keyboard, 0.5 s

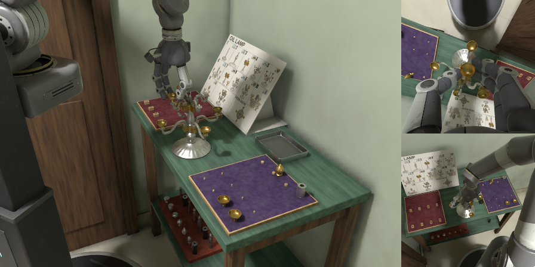R -87 481 1065, -1 100 0, -67 0 74, 21, tips 0 -25 176, 30 16 178, 0 19 178, -30 110 167. Base. Camera 712, 0 51 86, 100 1 0

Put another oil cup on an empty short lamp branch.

> f3 x15
